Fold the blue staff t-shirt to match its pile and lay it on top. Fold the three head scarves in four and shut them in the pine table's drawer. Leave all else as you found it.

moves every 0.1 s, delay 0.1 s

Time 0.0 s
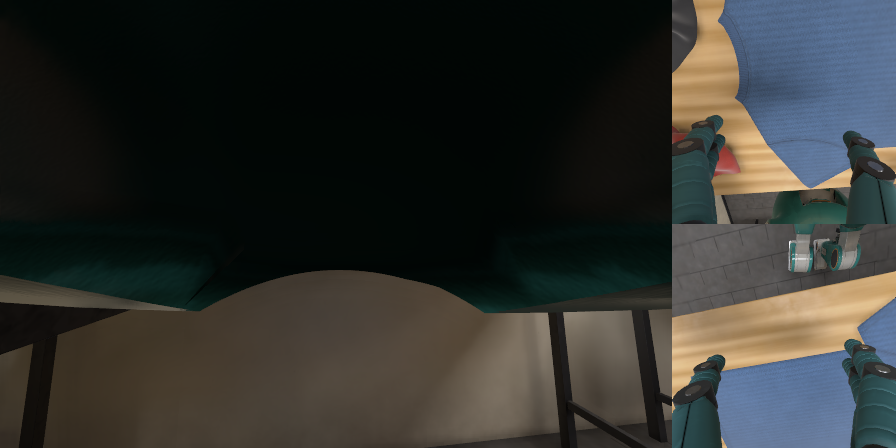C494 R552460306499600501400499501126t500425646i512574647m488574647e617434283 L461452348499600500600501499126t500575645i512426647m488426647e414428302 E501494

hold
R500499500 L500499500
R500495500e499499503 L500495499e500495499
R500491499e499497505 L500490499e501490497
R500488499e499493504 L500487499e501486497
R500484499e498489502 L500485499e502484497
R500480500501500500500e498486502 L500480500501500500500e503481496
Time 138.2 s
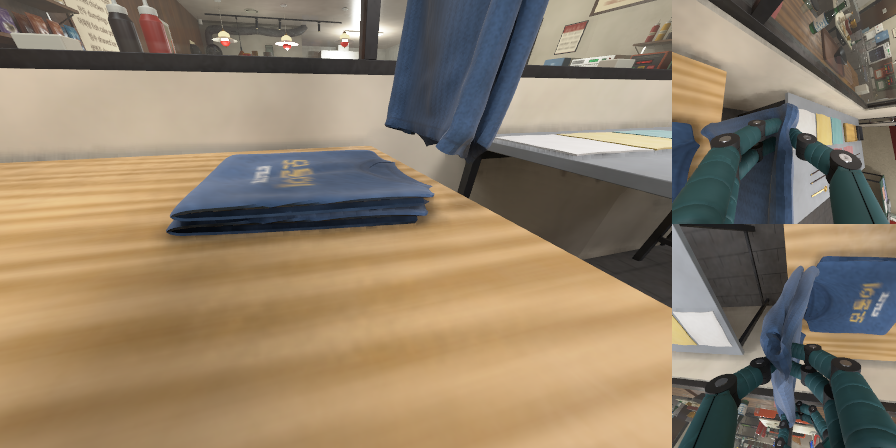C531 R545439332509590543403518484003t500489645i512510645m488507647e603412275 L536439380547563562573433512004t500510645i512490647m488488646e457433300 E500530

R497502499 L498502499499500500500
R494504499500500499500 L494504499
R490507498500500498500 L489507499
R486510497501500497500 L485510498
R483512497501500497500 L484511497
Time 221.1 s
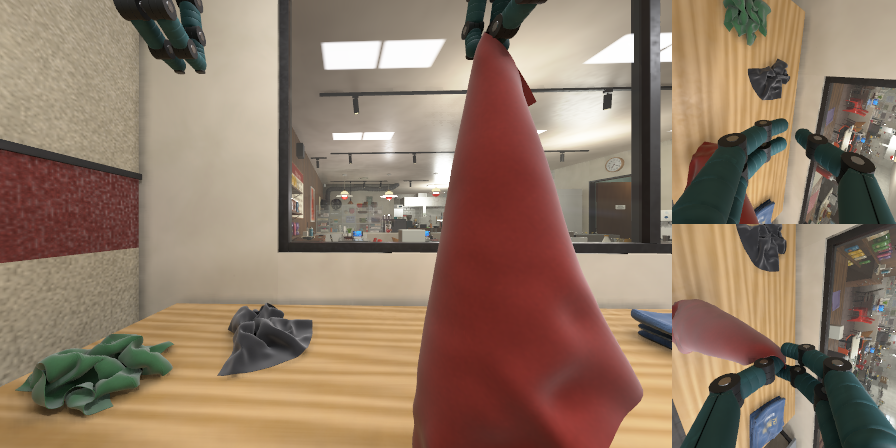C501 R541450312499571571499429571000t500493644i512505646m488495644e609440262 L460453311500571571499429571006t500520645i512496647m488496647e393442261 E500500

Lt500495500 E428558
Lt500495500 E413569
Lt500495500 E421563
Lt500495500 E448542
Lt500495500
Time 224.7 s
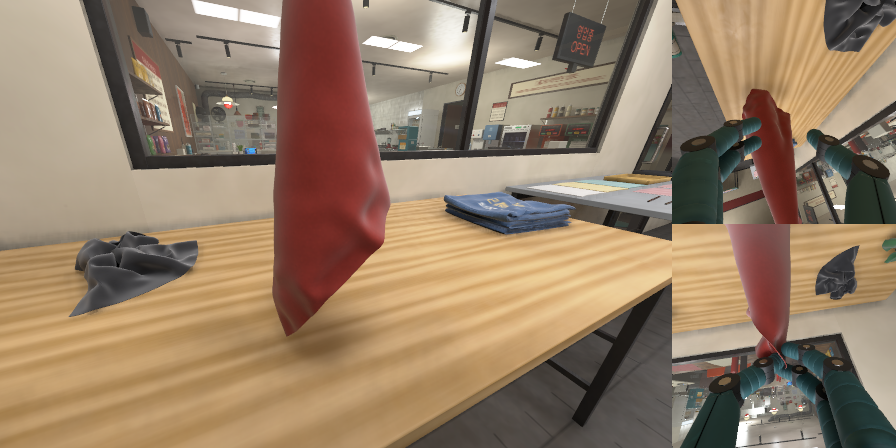C521 R492439327471571564408496462000t500493644i512505647m488498645e575430304 L433486290543574553450471582049t500534646i512467647m488467647e377466195 E475520

R496499503505487489500 L502516503501503490500
R496500504505488489500 L502516503501503490500
R496499503505488489500 L503516503501503490500
R496499503505488489500e499496498 L503516503501502490500
R496499503505488489500 L503516503501502490500
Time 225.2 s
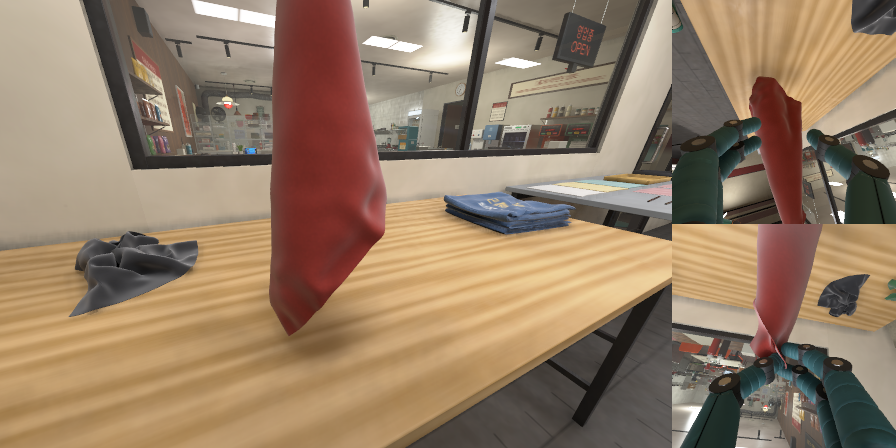C521 R490438329470571564419517443000t500493644i512505647m488498645e574430304 L434493292558564551450478584049t500534646i512467647m488467647e376473193 E475520

R496499503505488489500 L504516503502503490500
R496500503505487489500 L504517504502503490500
R496499504505487489500 L505517504501503490500
R496499504505488489500 L505516504501503490500
R496499503505488489500 L505516504501502490500
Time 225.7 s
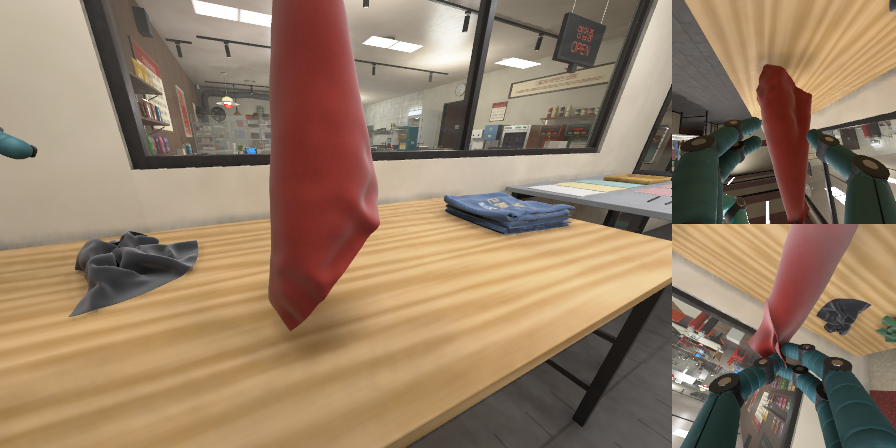C521 R488438331470571564441539429000t500493644i512505647m488498645e573429304 L437502294571550549451486586049t500534646i512467647m488467647e377485193 E475520

R496500503505488489500 L506517504501502490500
R496500504505488489500 L506517504501503490500
R496500504505487489500 L506517505501503490500
R496500504505487489500 L506516505501503490500
R497499503505488489500 L507516504501503490500
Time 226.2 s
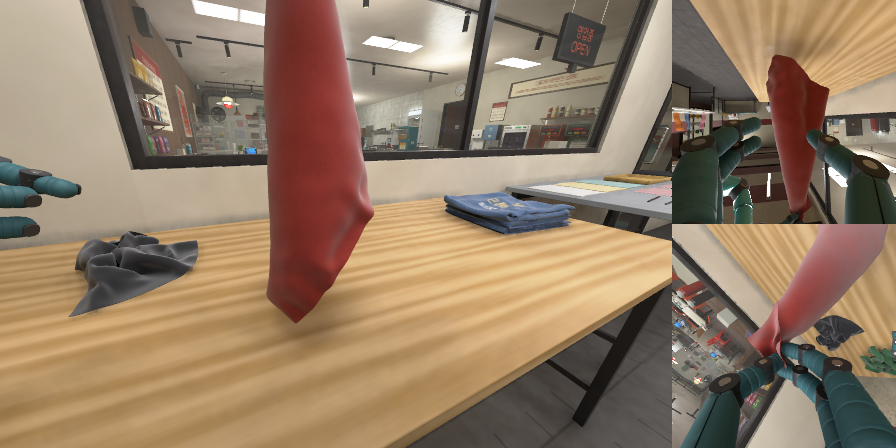C521 R486438333470571564469556423000t500493644i512505647m488498645e570428304 L441510296582534546454493588049t500534646i512467647m488467647e381499195 E475520

R496499503506488489500 L507516504501502489500
R496500503505488490500 L507515504501502490500
R497500503504491492500 L505513504501502493500
R499500502503494495500 L504508503500502495500
R499500501
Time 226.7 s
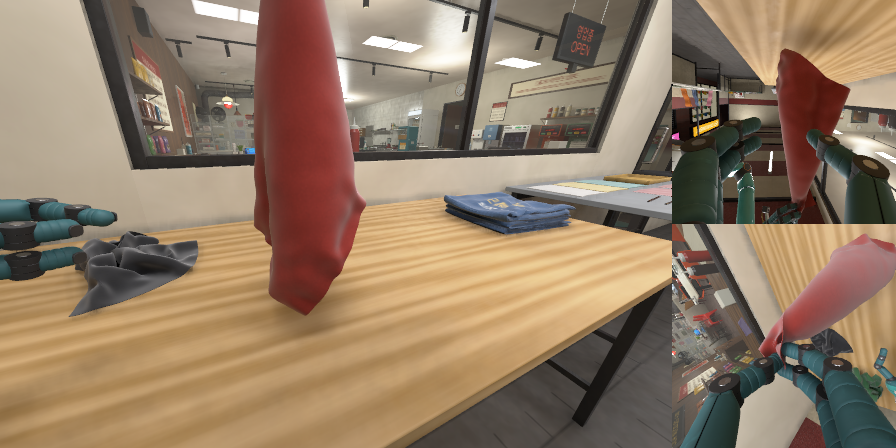C521 R484438334470571564495566425000t500493644i512505647m488498645e569428304 L444517298589519542457499590049t500534646i512467647m488467647e387512199 E475520

R500500500500499499500 L501501500
R500500500
hold
hold
hold
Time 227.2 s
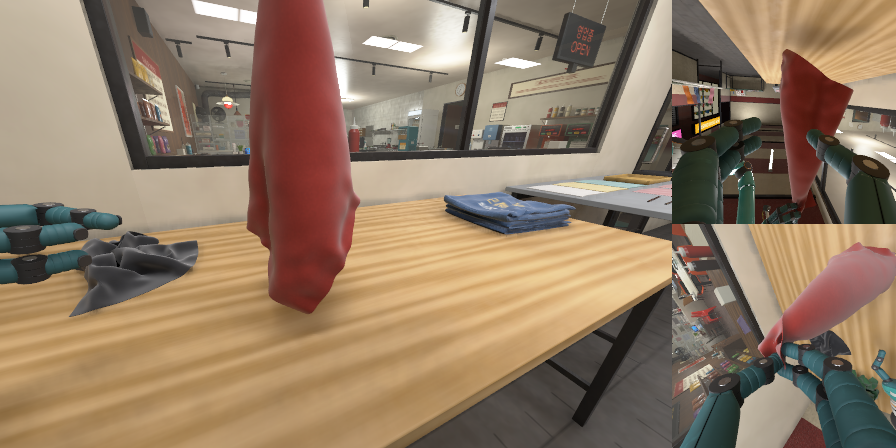C521 R484438335470571564498566425000t500493644i512505647m488498645e569428304 L445518298589518541458500591049t500534646i512467647m488467647e388513199 E475520

hold
hold
hold
hold
hold
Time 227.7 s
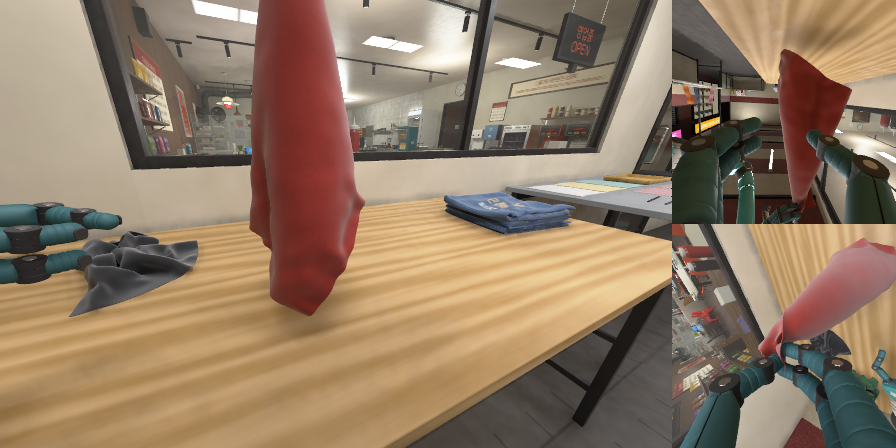C521 R484438335470571564498566425000t500493644i512505647m488498645e569428304 L445518298589518542458500591049t500534646i512467647m488467647e388513199 E475520

hold
hold
hold
hold
hold
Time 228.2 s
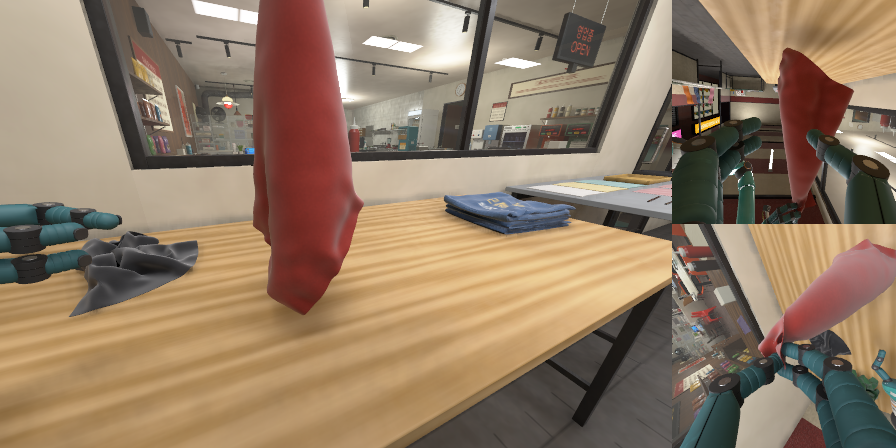C521 R484438335470571564498566425000t500493644i512505647m488498645e569428304 L445518298589518542458500591049t500534646i512467647m488467647e388513199 E475520

hold
hold
hold
hold
hold
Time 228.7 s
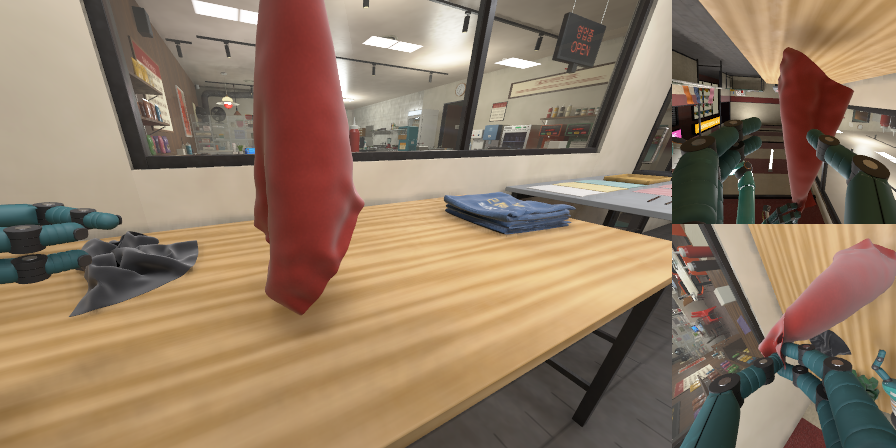C521 R484438335470571564498566425000t500493644i512505647m488498645e569428304 L445518298589518542458500591049t500534646i512467647m488467647e388513199 E475520

hold
hold
hold
hold
hold
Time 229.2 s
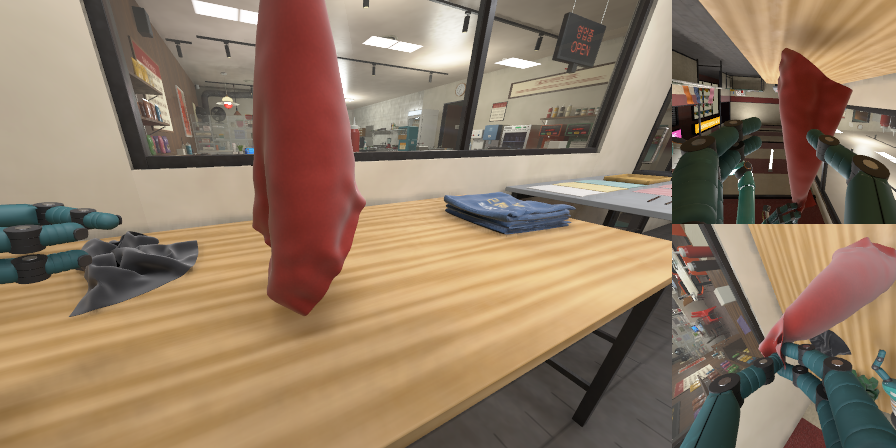C521 R484438335470571564498566425000t500493644i512505647m488498645e569428304 L445518298589518542458500591049t500534646i512467647m488467647e388513199 E475520

hold
hold
hold
hold
hold
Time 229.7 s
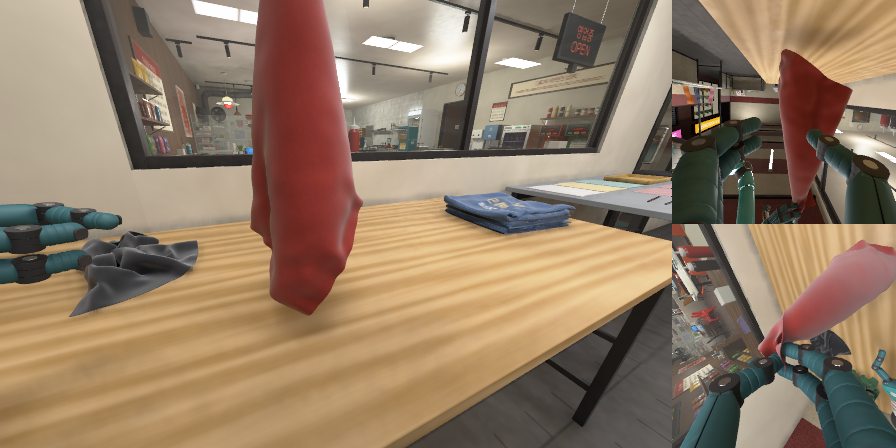C521 R484438335470571564498566425000t500493644i512505647m488498645e569428304 L445518298589518542458500591049t500534646i512467647m488467647e388513199 E475520

hold
R501500499500498500500
R503500498500494500500
R505500497500490500500
R507500496500486500500 L500500500
R508500496500485500500
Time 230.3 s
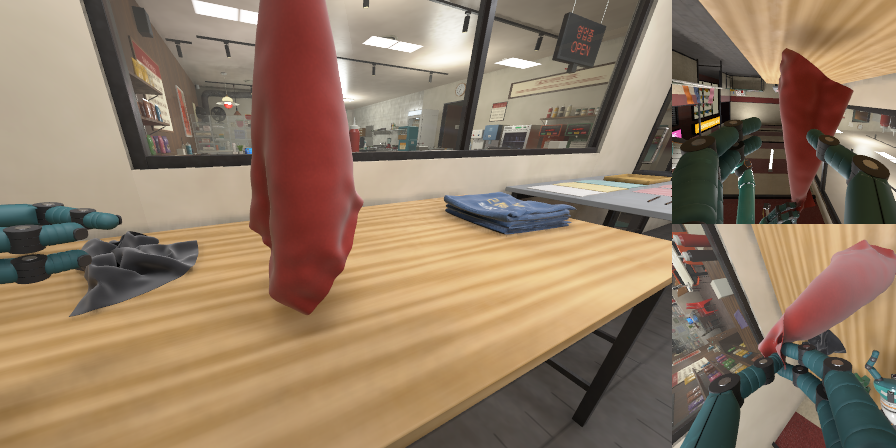C521 R485438334465571561504566425000t500493644i512505647m488498645e572429304 L445518298589518542458500591049t500534646i512467647m488467647e388513199 E475520

R508500495500484500500e522506499
R507500495500484500500
R507500496499485500500
R507500496499485500500
R507500496500484500500
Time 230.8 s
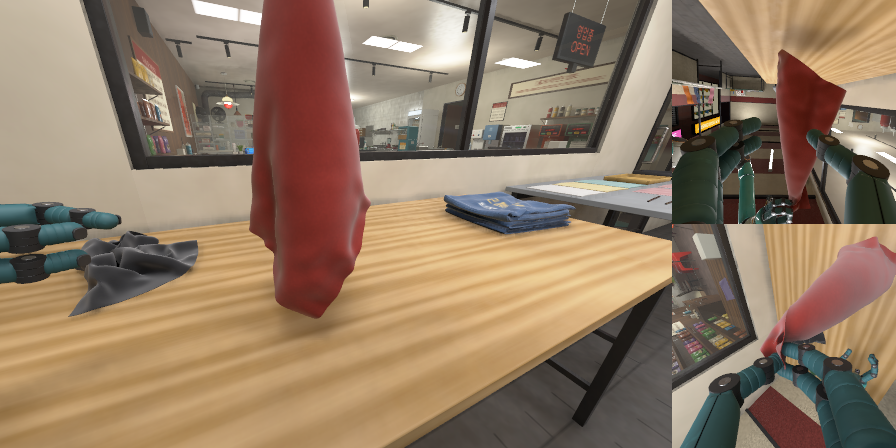C521 R488437331449571548526566430000t500493644i512505647m488498645e583434304 L444518298589518542458500591049t500534646i512467647m488467647e388513199 E475520

R507500496500484500500
R507500496500485500500
R507500496500485500500
R507500496499485500500
R507500496499484500500
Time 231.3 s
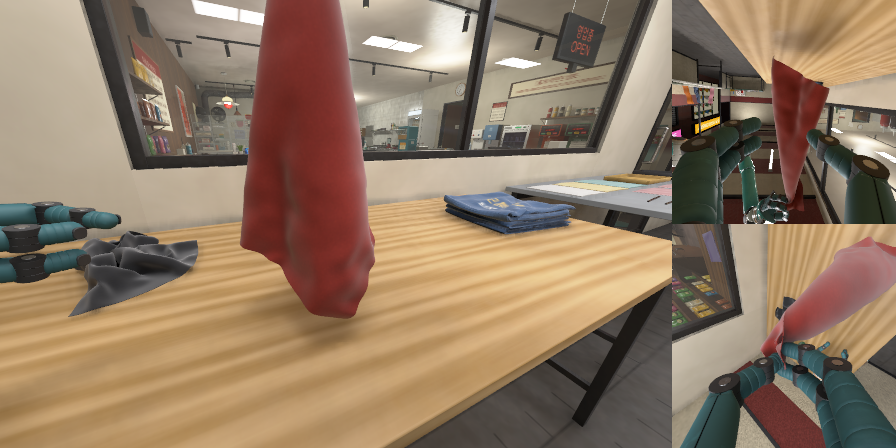C521 R492438328437571532545567441000t500493644i512505647m488498645e590439304 L444518298589518542458500591049t500534646i512467647m488467647e388513199 E475520

R506500497500484500500
R506500496500485500500
R507499496500485500500e504505500
R507500496500485500500e503504500
R507500496500485500500
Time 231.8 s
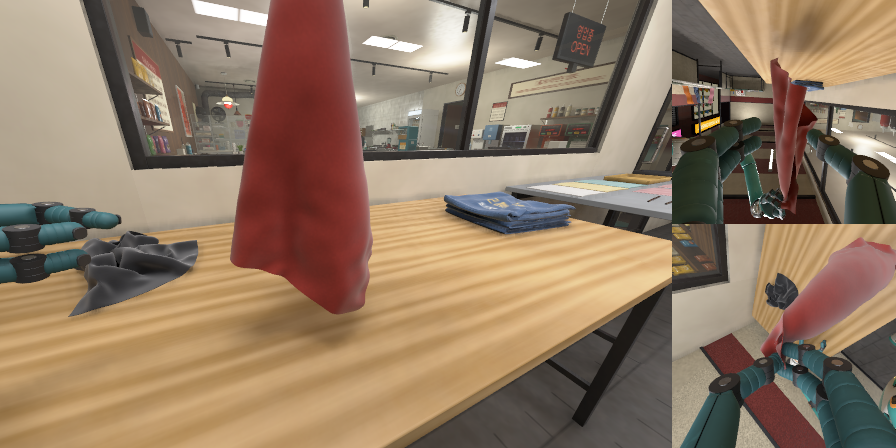C521 R496437326430571511560567456000t500493644i512505647m488498645e593443305 L444518298589518542458500591049t500534646i512467647m488467647e388513199 E475520

R505500497500486500500
R504499496500487500500e484517512
R503499496500487499500e467533521
R504500498501488499500e452541523
R504499499501490500500e439541519
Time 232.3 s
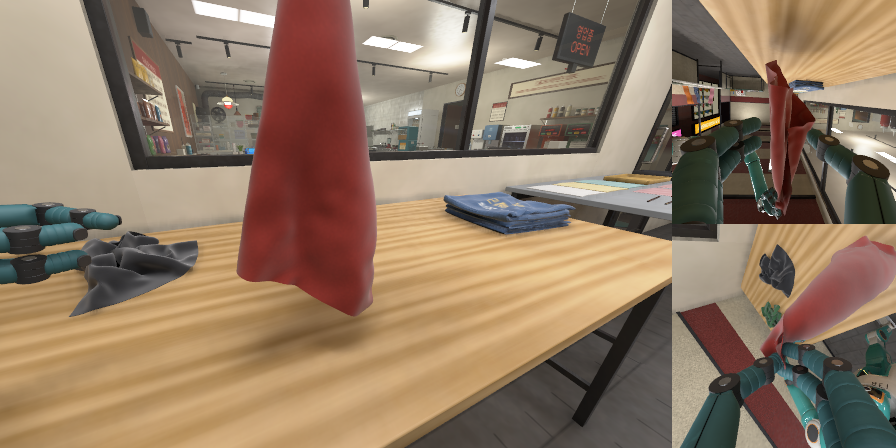C521 R499437323430571493570567474000t500493644i512505647m488498645e586452310 L445518298589518541458500591049t500534646i512467647m488467647e388513199 E475520

R504500499499493500500e448530511
Re474514504
R501500499
R501499498
R500500498500499500500
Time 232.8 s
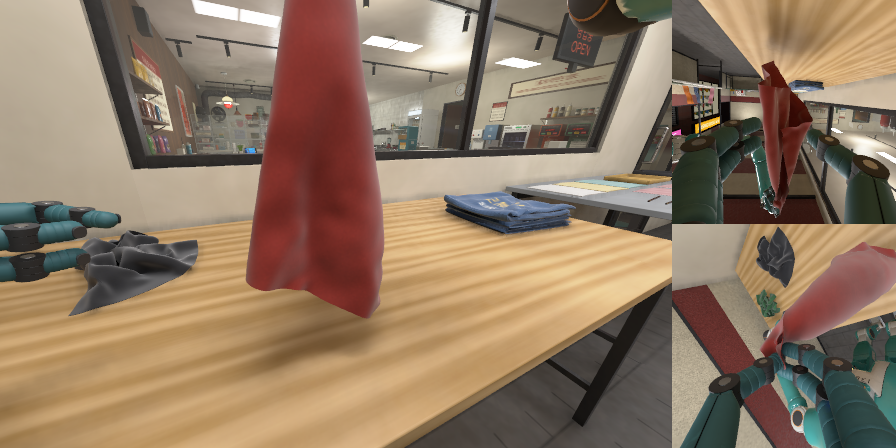C521 R500437322431571484572566481000t500493644i512505647m488498645e567464315 L445518298589518542458500591049t500534646i512467647m488467647e388512199 E475520

hold
R500500499
R501500498500499500500
hold
hold
